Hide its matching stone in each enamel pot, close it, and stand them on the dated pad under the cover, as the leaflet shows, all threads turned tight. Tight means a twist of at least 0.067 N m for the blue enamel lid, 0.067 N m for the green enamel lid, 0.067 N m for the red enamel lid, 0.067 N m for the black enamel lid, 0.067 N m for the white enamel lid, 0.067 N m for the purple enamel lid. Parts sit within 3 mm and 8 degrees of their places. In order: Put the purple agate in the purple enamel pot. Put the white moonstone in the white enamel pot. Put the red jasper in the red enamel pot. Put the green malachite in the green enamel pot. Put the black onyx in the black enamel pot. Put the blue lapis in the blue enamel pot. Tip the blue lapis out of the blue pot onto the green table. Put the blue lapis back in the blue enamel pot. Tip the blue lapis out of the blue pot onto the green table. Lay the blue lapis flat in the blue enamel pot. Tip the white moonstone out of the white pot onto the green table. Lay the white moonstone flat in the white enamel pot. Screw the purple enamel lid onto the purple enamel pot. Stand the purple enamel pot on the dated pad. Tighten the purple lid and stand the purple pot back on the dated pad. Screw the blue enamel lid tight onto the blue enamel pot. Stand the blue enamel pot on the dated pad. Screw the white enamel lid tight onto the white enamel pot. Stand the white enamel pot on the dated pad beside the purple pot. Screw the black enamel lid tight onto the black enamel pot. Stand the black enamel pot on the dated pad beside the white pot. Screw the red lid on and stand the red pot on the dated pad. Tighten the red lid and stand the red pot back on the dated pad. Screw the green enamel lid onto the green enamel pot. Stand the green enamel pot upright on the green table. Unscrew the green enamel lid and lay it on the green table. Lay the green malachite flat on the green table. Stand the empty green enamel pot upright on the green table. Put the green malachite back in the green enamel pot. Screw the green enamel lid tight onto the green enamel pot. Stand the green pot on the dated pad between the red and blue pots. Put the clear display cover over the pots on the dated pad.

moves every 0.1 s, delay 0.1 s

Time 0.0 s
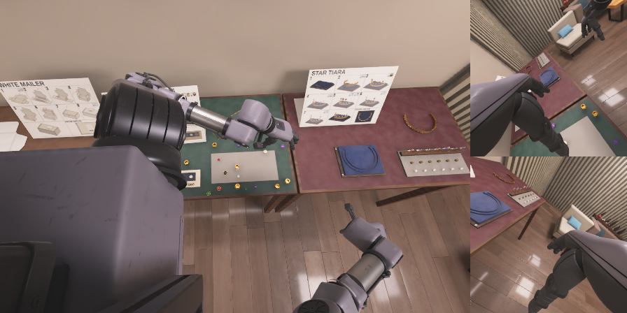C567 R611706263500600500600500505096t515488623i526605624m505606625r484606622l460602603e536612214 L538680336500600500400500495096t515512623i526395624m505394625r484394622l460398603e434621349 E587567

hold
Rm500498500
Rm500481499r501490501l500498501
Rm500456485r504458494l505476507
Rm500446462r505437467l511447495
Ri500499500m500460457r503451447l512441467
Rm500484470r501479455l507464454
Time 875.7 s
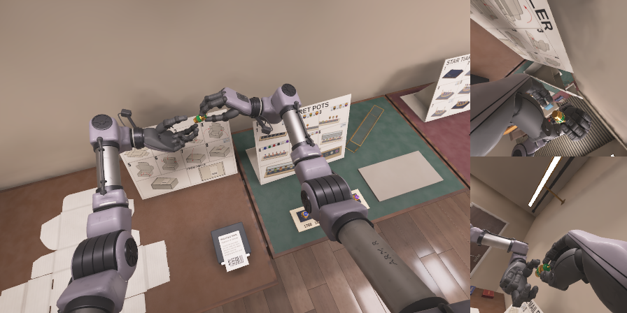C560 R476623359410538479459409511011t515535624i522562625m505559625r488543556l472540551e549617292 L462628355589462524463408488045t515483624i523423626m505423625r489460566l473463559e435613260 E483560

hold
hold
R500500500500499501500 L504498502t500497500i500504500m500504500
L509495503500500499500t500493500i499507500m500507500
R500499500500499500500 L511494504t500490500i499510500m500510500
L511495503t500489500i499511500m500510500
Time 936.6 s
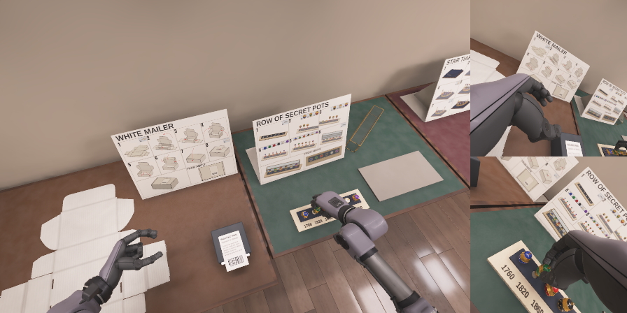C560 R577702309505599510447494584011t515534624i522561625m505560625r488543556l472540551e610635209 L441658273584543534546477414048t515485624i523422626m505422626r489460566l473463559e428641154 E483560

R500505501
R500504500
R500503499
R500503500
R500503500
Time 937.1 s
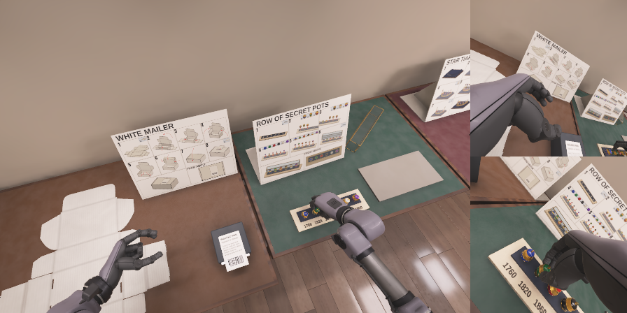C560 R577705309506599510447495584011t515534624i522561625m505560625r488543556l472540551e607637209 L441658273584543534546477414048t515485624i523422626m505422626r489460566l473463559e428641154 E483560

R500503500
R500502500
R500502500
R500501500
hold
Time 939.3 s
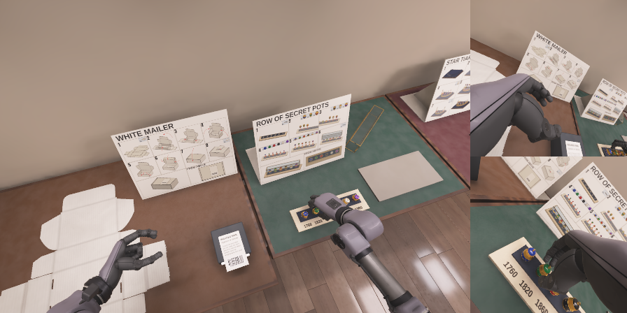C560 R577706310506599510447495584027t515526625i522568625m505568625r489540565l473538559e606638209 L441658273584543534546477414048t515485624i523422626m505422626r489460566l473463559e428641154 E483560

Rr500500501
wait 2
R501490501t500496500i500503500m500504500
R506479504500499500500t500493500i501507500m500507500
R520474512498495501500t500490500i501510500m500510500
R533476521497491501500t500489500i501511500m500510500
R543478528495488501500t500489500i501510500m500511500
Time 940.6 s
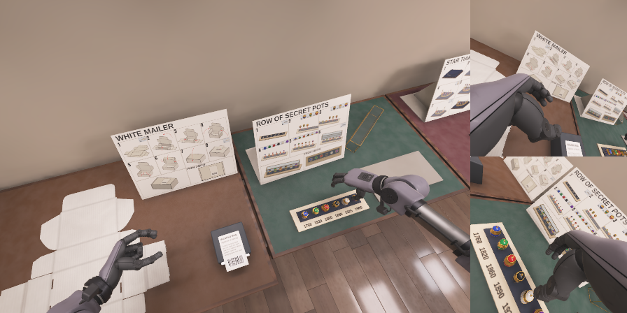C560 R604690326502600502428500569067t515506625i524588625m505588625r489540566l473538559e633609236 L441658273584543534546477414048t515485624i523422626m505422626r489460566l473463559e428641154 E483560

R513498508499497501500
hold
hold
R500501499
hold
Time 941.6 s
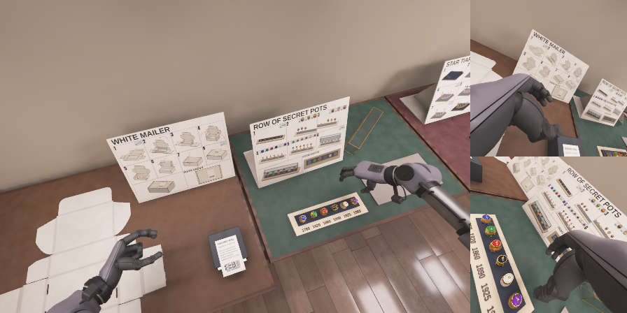C560 R614691330499600500423500564067t515506625i524588625m505588625r489540566l473538559e635612241 L445661272584543534547477415048t515485624i523422626m505422626r489460566l473463559e432643152 E483560

B533456500
B538450500
B540447500
B542444500
B542443500
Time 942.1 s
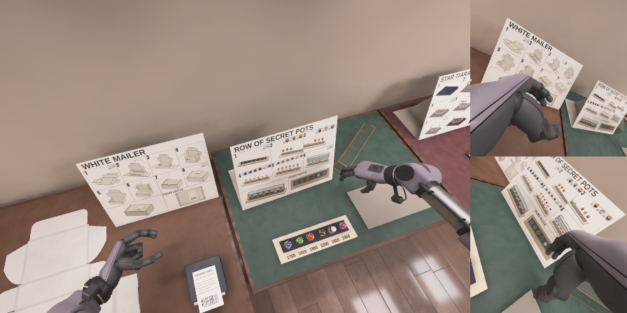C560 R614687336499600500423500564067t515506625i524588625m505588625r489540566l473538559e633607245 L445656278584543534547477414048t515485624i523422626m505422626r489460566l473463559e430639156 E483560

B542444499
B540447499
B538450500
B534455500
B529462500
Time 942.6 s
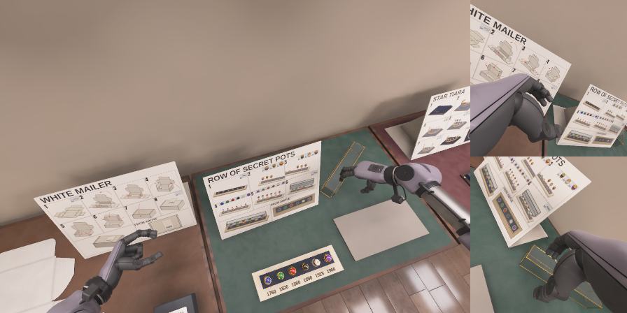C560 R618689335500600500423500564067t515506625i524588625m505588625r489540566l473538559e640610247 L449659277584543534547477414048t515485624i523422626m505422626r489460566l473463559e436642158 E483560

B523470500
B517478500
B509487500
hold
hold
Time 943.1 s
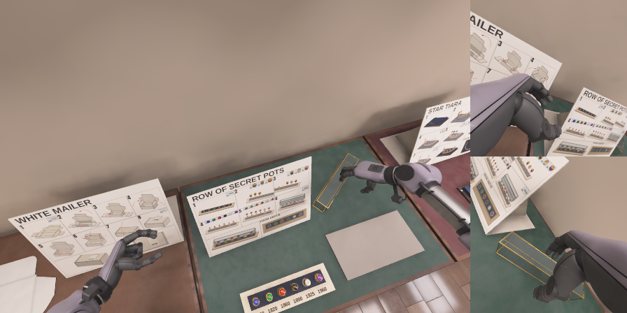C560 R612690331499600500423500564067t515506625i524588625m505588625r489540566l473538559e634611242 L443660271583543535547477415048t515485624i523422626m505422626r489460566l473463559e431643152 E483560

hold
hold
hold
hold
hold
R498503506
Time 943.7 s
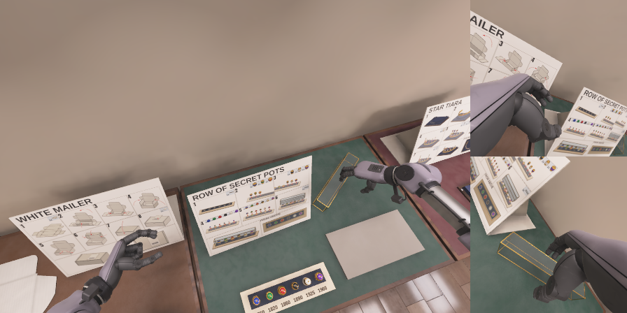C560 R611690330499600500423500564067t515506625i524588625m505588625r489540566l473538559e634611242 L443659271583543535547477415048t515485624i523422626m505422626r489460566l473463559e431642152 E483560

R496507513
R492512521
R491514525
R491513523500500499500
R493511517
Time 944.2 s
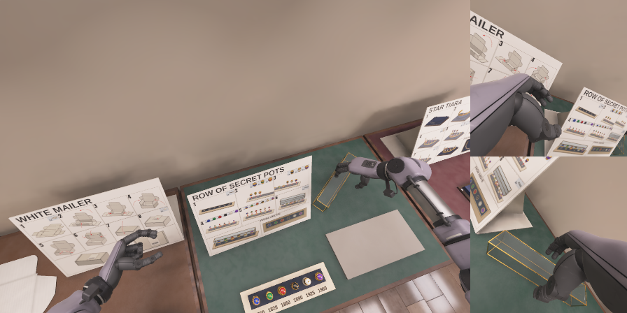C560 R609694337499600500423500564068t515506625i524588625m505588625r489540566l473538559e624621247 L443659271583543535547477415048t515485624i523422626m505422626r489460566l473463559e431642152 E483560

R496507509
hold
hold
hold
hold
hold
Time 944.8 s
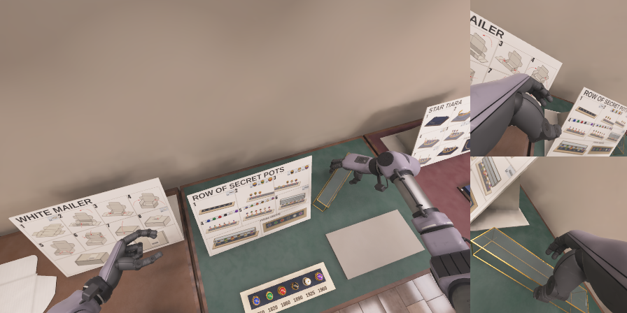C560 R607697342500600500423500564068t515506625i524588625m505588625r489540566l473538559e618626252 L443659271583543535547477415048t515485624i523422626m505422626r489460566l473463559e431642152 E483560

hold
R500505500
R499511501
R498515501
R499515501501500500500
R500513500
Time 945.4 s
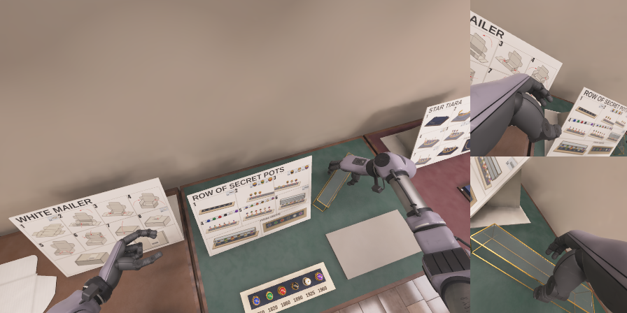C560 R607702342500600500423500564068t515506625i524588625m505588625r489540566l473538559e615628253 L443659271583543535547477415048t515485624i523422626m505422626r489460566l473463559e431642152 E483560

R500511500
R500507500
R500505500
hold
hold
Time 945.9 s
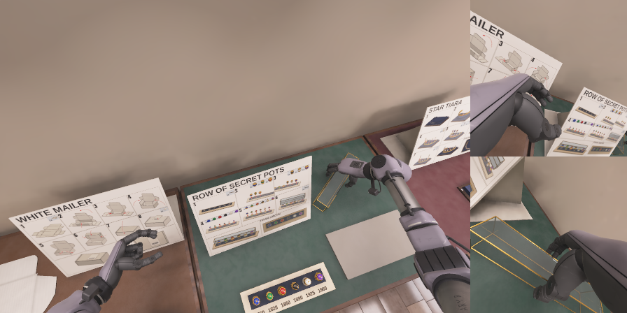C560 R607706342500600500423500564068t515506625i524588625m505588625r489540566l473538559e612630255 L443659271583543535547477415048t515485624i523422626m505422626r489460566l473463559e431642152 E483560

hold
Rt500503500i500495500m500497500
Rt500506500i499492500m500493500
Rt500509500i499490500m500490500
Rt500510500i499495500m500489500
Rt500504500i500495500m500495500
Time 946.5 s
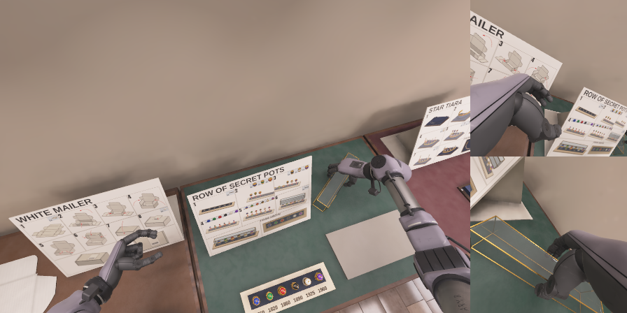C560 R607706342500600501423500564052t515513625i523579625m505580625r489540566l473538559e612630255 L443659271583543535547477415048t515485624i523422626m505422626r489460566l473463559e431642152 E483560

Rt500503500i500495500m500501500
Rt501509499m500495499r500500499
Rt502522496i499490499m500488497r500500497l500500497
Rt503532491i499485497m500484495
Rt502530492r500500497
Ri499484497m500484496r500500497l500500498
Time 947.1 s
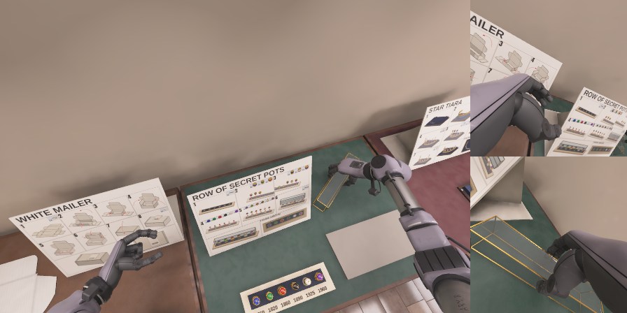C560 R607706342500600500423500564044t515517624i523577625m505577625r489540563l473538556e612630255 L443659271583543535547477415048t515485624i523422626m505422626r489460566l473463559e431642152 E483560

Rt502526494i499486498m500485497l500500498
Rt502522495i499488498m500487497r500500497l500500498
Rt502518496i499490498m500489497l500501498
Rt501514498i499492499m500491498r500501497l500501498
R500497500t501511498i500494499m500493498l500501498
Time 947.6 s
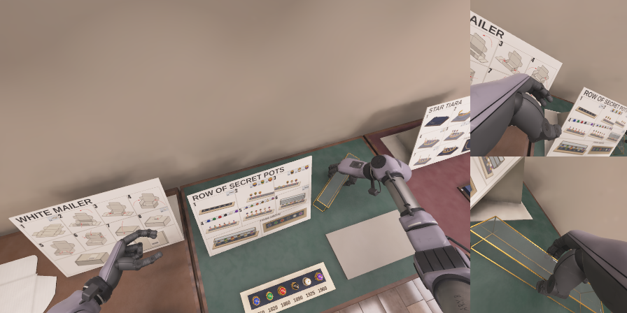C560 R607706342500600501423500564045t515516624i523576625m505576625r489541559l473538553e612630255 L443659271583543535547477415048t515485624i523422626m505422626r489460566l473463559e431642152 E483560

R500493500r500501498l500501498
R501489501t501513498r500501499
R500487501t502518497i499492499m500492498r500501499l500501499
R501486500t502522497i499491499m500490498r500501499
R502487499t502522496
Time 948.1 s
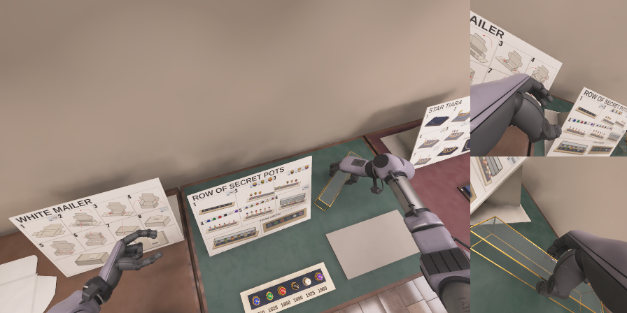C560 R607702342500600501423500564045t515516624i523576625m505576625r488542556l472540551e614628253 L443659271583543535547477415048t515485624i523422626m505422626r489460566l473463559e431642152 E483560

R503488499t502521496i499490498
R503488499t501518497i499490498
R503488498t501516497i499491498m500490497
R504489497t501515498i499492499m500491498
R505489497m500492498
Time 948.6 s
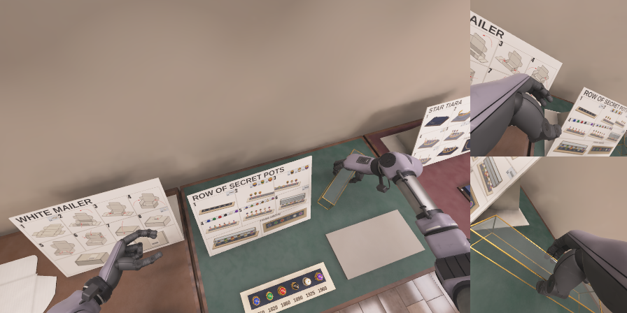C560 R608696341500600501423500564045t515516624i523576625m505576626r488543556l472540551e619625251 L443659271583543535547477415048t515485624i523422626m505422626r489460566l473463559e431642152 E483560

R505490497
R504492498
R502496499
hold
R500499500
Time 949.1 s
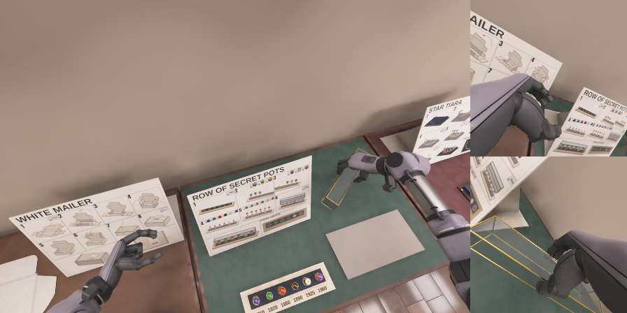C560 R610693340500600500423500564045t515516625i523576625m505576626r488543556l472540551e623621249 L443659271583543535547477415048t515485624i523422626m505422626r489460566l473463559e431642152 E483560

hold
hold
Rt501515498i500493499
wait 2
R502498495500501500500
R503497490500502500500
R505497486500502500500
R504497487500502500500
R504496487500503500500
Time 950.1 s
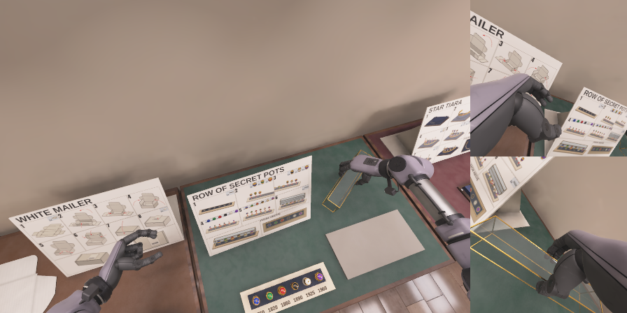C560 R611692337500600500424500565045t515516625i523576625m505576626r488543556l472540551e627618246 L443659271583543535547477415048t515485624i523422626m505422626r489460566l473463559e431642152 E483560

R503496487500503500500
R504496486500503500500
R504497487500503500500
R504497487500503501500
R503497487500503501500
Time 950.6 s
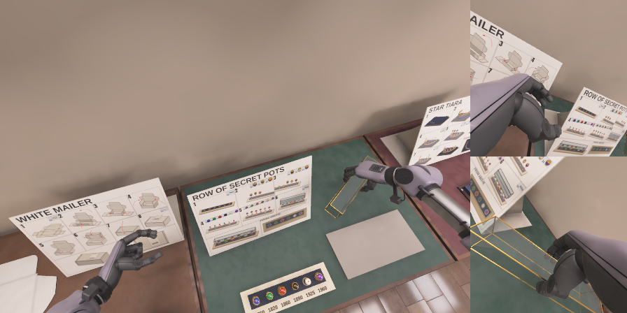C560 R613690330500600501428500569045t515516625i523576625m505576626r488543556l472540551e635609241 L443659271583543535547477415048t515485624i523422626m505422626r489460566l473463559e431642152 E483560

R503496487500503500500
R503496486499504500500
R504496487499504500500
R503496487500504500500
R502496487500503500500
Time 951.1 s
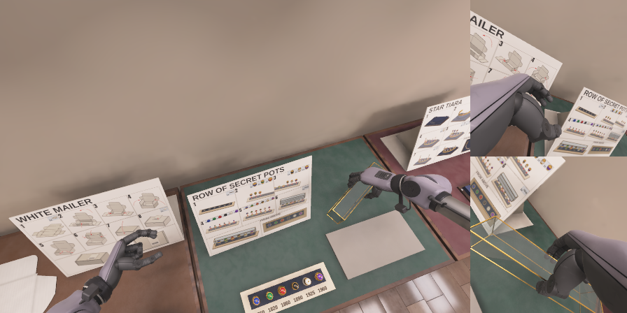C560 R615688323500600500433500574045t515516625i523576625m505576626r488543556l472540551e642591241 L443659271583543535547477415048t515485624i523422626m505422626r489460566l473463559e431642152 E483560

R500497486500503500500
R499498490499502501500
R498499493499502500500
hold
R500499499
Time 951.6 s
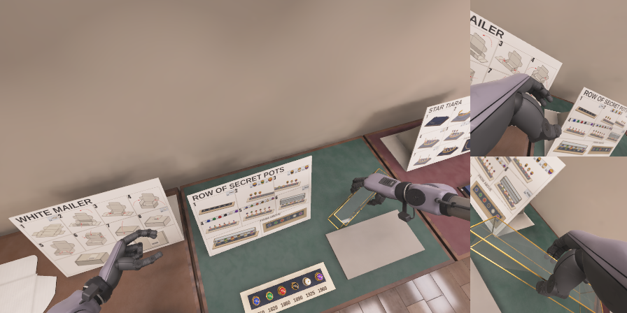C560 R615687318500600500436500577045t515516625i523576625m505576626r488543556l472540551e642575252 L443660271583543535547477415048t515485624i523422626m505422626r489460566l473463559e431642152 E483560

hold
hold
hold
B499501500
B495503500
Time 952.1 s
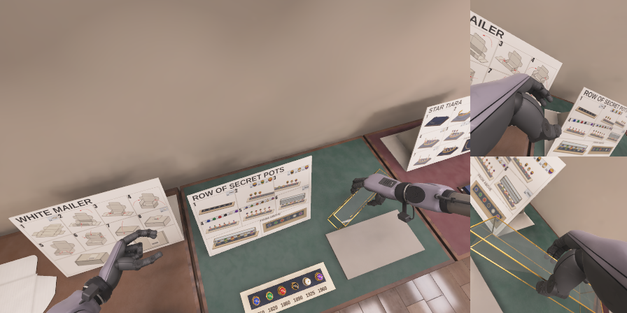C560 R615687317500600500436500577045t515516625i523576625m505576626r488543556l472540551e642573254 L443659271583543535547477415048t515485624i523422626m505422626r489460566l473463559e431642152 E483560

B487507500
B477512500
B467518500
B459523500
B452527500
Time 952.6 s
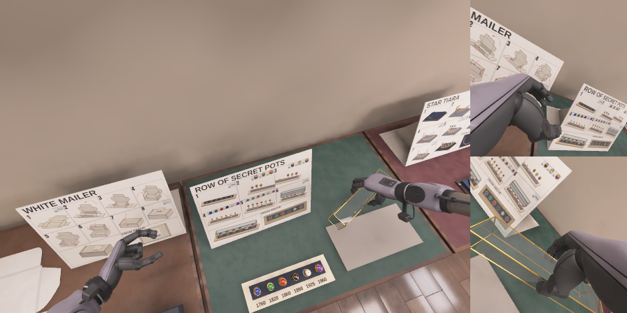C560 R615688315500600500437500577045t515516625i523576625m505576626r488543556l472540551e641574251 L443660269584543534547477415048t515485624i523422626m505422626r489460566l473463559e431643150 E483560

B447530500
B442533499
B438535499
B437535500
B438534500
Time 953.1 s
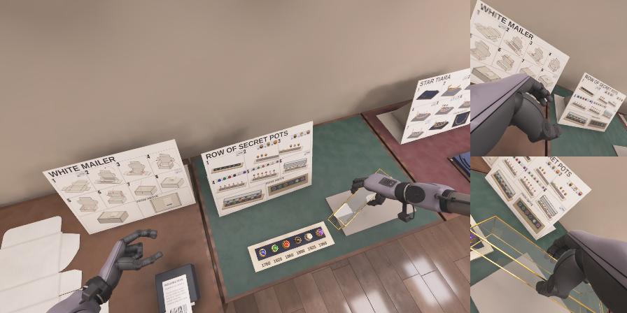C560 R615686312500600500437500578045t515516625i523576625m505576626r488543556l472540551e642572249 L443658267584543534546477414048t515485624i523422626m505422626r489460566l473463559e430641149 E483560

R500499502501500500500 B440533500
B444531500
B450528500
B456524500
R501499501 B464520500
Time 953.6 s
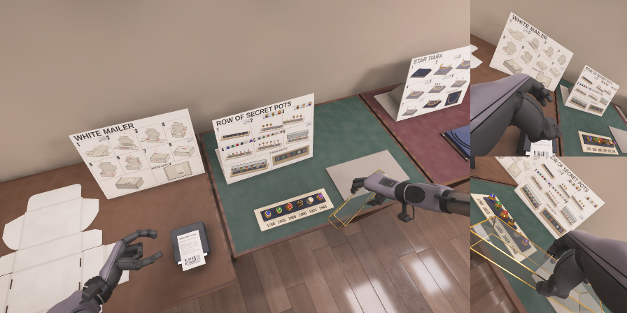C560 R609686306500600500437500578045t515516625i523576625m505576626r488543556l472540551e635571240 L437658261584543534546477414048t515485624i523422626m505422626r489460566l473463559e423641141 E483560

B472515500
B481510500
B491505500
hold
hold
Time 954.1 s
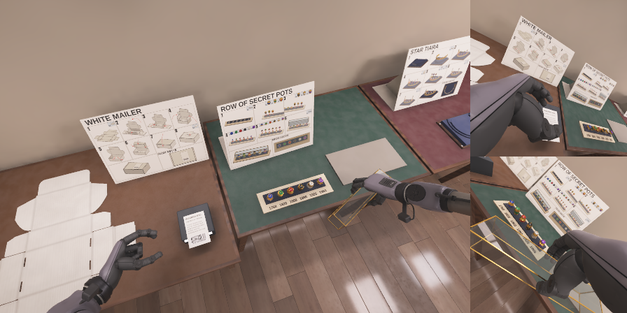C560 R617685318500600500437500578045t515516625i523576625m505576626r488543556l472540551e643570256 L445657274584543534546477414048t515485624i523422626m505422626r489460566l473463559e432640155 E483560

hold
hold
hold
hold
R496499497499499501500
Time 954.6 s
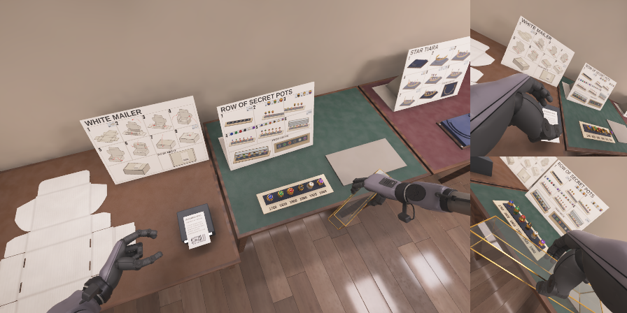C559 R617685319500600500437500578045t515516625i523576625m505576626r488543556l472540551e643570256 L445657274584543534546477414048t515485624i523422626m505422626r489460566l473463559e432640155 E483560

R492499494498498503500
R488498493498498504500
R486498493498498504500
R484498493498497504500
R483499493498497504500
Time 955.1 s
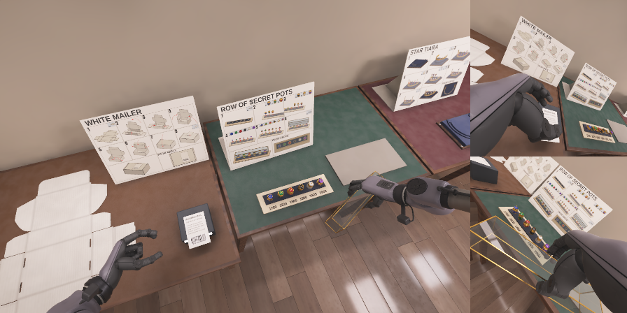C559 R612685316496600498435499576045t515516625i523576625m505576626r488543556l472540551e643570256 L445657274584543534546477414048t515485624i523422626m505422626r489460566l473463559e432640155 E483560

R482499494497497503500
R480499495497498503500
R478500497498498503500
R478501499
R477501501500500500500
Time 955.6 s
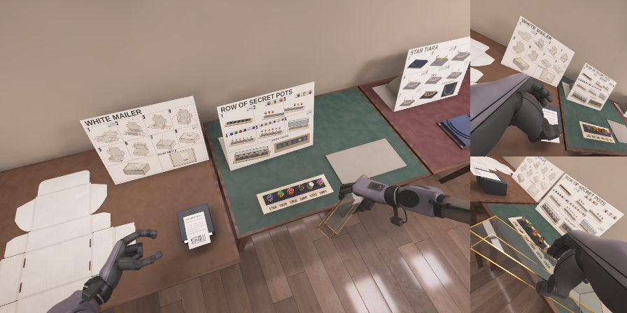C559 R603684313490599493431498573045t515516625i523576625m505576626r488543556l472540551e645576249 L445657274584543534546477414048t515485624i523422626m505422626r489460566l473463559e432640155 E483560

R477500504500501499500
R476500507500501498500
R477500509501502498500
R477499510501503498500
R478498511501504498500
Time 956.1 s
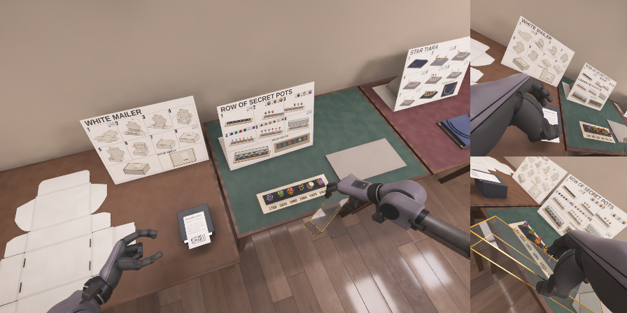C559 R591685315492599492432500574045t515516625i523576625m505576626r488543556l472540551e641601235 L445657274584543534546477414048t515485624i523422626m505422626r489460566l473463559e432640155 E483560

R479498512501505497500
R479497513502506497500
R480496514502507497500
R481494514502507498500
R482493514501507498500t502515498i500493499
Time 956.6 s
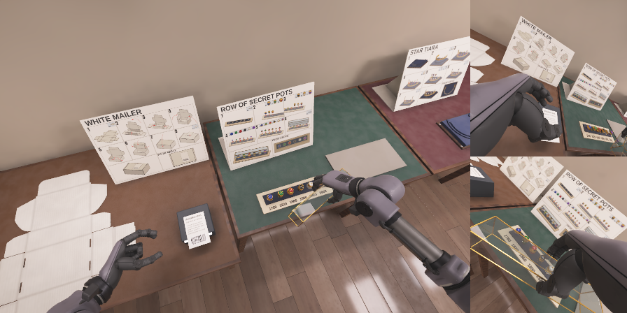C559 R580683322496600495440502580045t515516625i523576625m505576626r488543556l472540551e627623230 L445657274584543534546477414048t515485624i523422626m505422626r489460566l473463559e432640155 E483560

R483493513501508498500
R483492513502509498500
R484492512502509498500t502516498
R485491511501509498500
R486491511501509498500
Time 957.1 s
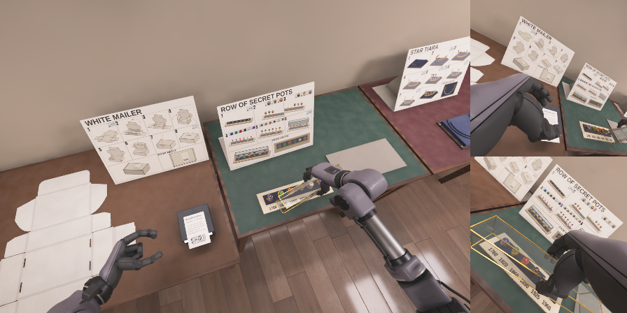C559 R571680328498600498452501588045t515516625i523576625m505576626r488543556l472540551e610637232 L445657274584543534546477414048t515485624i523422626m505422626r489460566l473463559e432640155 E483560

R488490510501509499500
R489490509501509499500
R490492507501508499500t501515498i500493499
R491496506501507500500
R494505504501504500500
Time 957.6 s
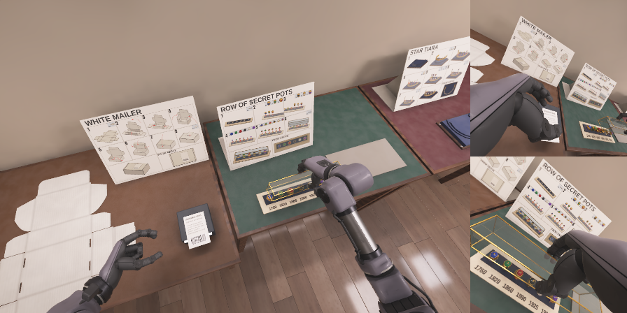C559 R565675333500600499467501594045t516516625i523576625m505576626r488543556l472540551e595645235 L445657274584543534546477414048t515485624i523422626m505422626r489460566l473463559e432640155 E483560

R498514502t500514498i500493499
R500520500
R501520499
R500517499
R500513500
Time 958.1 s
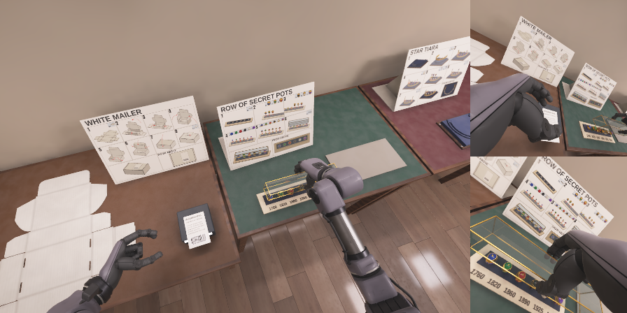C559 R564682334500600500470500595045t515516625i523576625m505576626r488543556l472540551e590647233 L445657274584543534546477414048t515485624i523422626m505422626r489460566l473463559e432640155 E483560

R500508501
R501504500
R500501500
hold
hold
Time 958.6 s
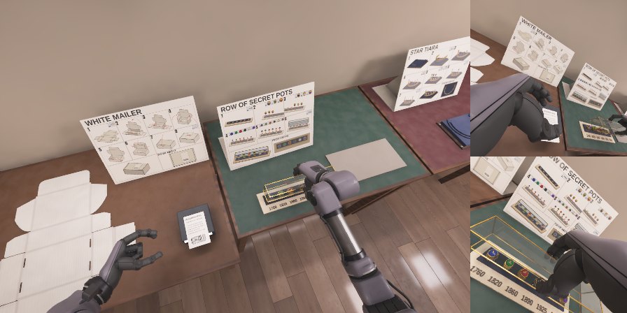C559 R564686334500600500470500595045t515516625i523576625m505576626r488543556l472540551e588648232 L445657274584543534546477414048t515485624i523422626m505422626r489460566l473463559e432640155 E483560

hold
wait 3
R500506500502500499500
R500512500503500499500
R499518497503500499500
R499517497504500499500
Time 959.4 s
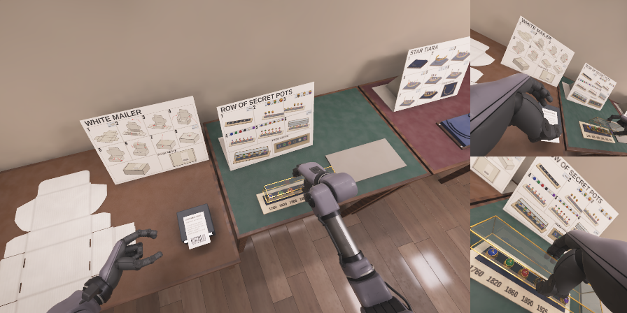C559 R564689334501600502470498595045t515516625i523576625m505576626r488543556l472540551e587648231 L445657274584543534546477414048t515485624i523422626m505422626r489460566l473463559e432640155 E483560

R498517496504500499500
R498516496504500499500
R499513497503500499500
R499509498503500500500
R500506499
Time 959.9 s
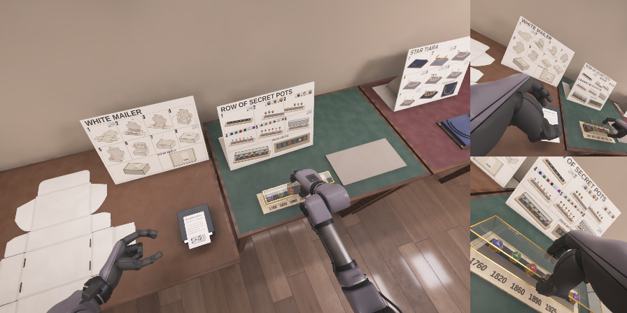C559 R563698333503600509470492595045t515516625i523576625m505576626r488543556l472540551e583649226 L445657274584543534546477414048t515485624i523422626m505422626r489460566l473463559e432640155 E483560

R500504500
R501501501
R501500503
R502500503
R503500504499500500500
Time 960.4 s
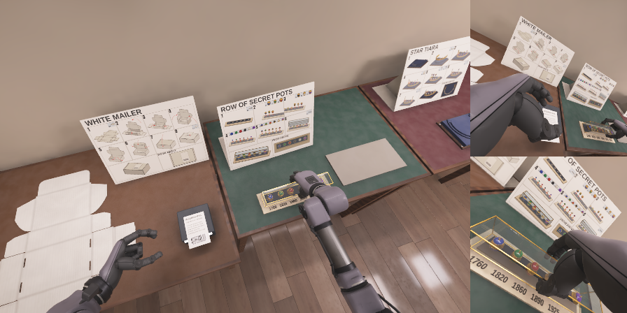C559 R563700333502599510470491595045t515516625i523576625m505576626r488543556l472540551e583649226 L445657274584543534546477414048t515485624i523422626m505422626r489460566l473463559e432640155 E483560

R502501504498500500500
R502501504498500500500
R501502504497500501500
R501502503496500501500
R500502502495500500500
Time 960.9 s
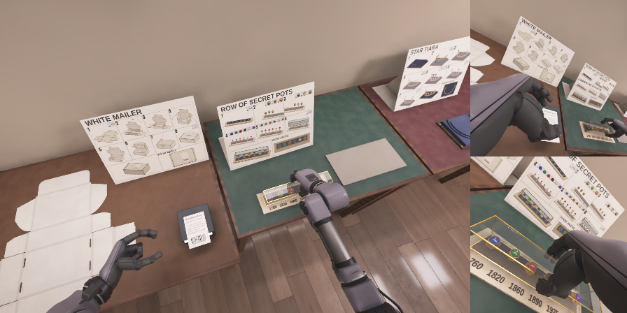C559 R564701334502600507470494595045t515516625i523576625m505576626r488543556l472540551e584649229 L444657274584543534546477414048t515485624i523422626m505422626r489460566l473463559e432640155 E483560

R500502502496500500500
R500502501
R500502500
hold
hold
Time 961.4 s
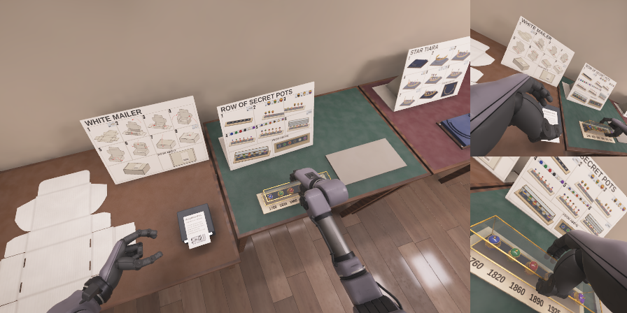C559 R564702335501600502470499595045t515516625i523576625m505576626r488543556l472540551e583649232 L445657274584543534546477414048t515485624i523422626m505422626r489460566l473463559e432640155 E483560

Rt500510498i500495499m500494498
Rt500503500i500498500m500498500
Rt500499500i500501500m500501500
hold
Ri500501500m500501500
Rt500499500i500501500m500501500
Rt500497500i500503500m500503500
Rt500494500i501506500m500507500r500499503l500499502
Rt500496500m500506500r500499505l501498505
Rr500499505l501498506
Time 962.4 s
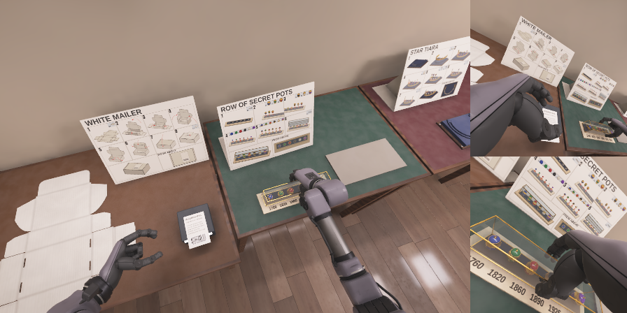C559 R564702335501600502470499595055t514511625i524581625m505581626r488542556l472540551e583649231 L445657274584543534546477414048t515485624i523422626m505422626r489460566l473463559e432640155 E483560

Rt501500500r500499506l500499505
Rr500499505l500500503
Rt500501500r500499504l500500502
Rm500499500
hold
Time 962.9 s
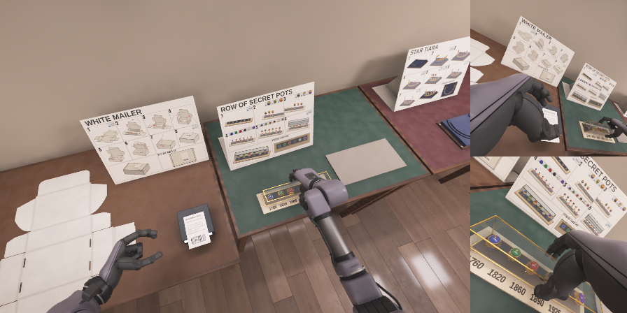C559 R564702335501600502470499595059t515509625i524584625m505584626r489540565l473538559e583649231 L445657274584543534546477414048t515485624i523422626m505422626r489460566l473463559e432640155 E483560

Rt500498500i500502500m500502500
R500495500t500496500i500505500m500505500
R500491500
R500488500
R500488499
R500488500
